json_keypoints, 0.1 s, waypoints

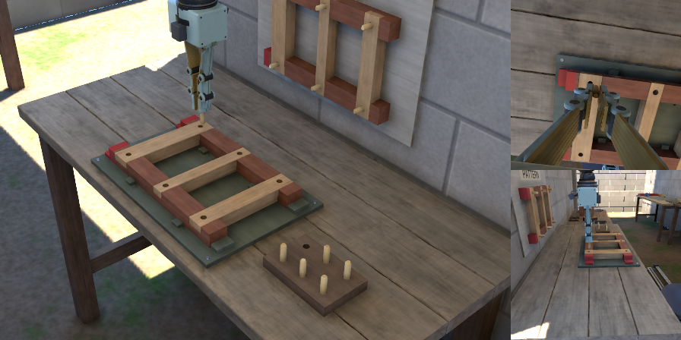R 858 249 923, -1 -1 -100, 0 -100 1, 10. Camera 74 -920 1693, 52 64 -57, 78 -63 0
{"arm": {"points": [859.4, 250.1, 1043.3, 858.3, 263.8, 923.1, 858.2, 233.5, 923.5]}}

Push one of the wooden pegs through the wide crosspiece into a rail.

{"arm": {"points": [858.7, 257.4, 1038.6, 859.2, 267.5, 918.6, 859.1, 247.5, 918.6]}}
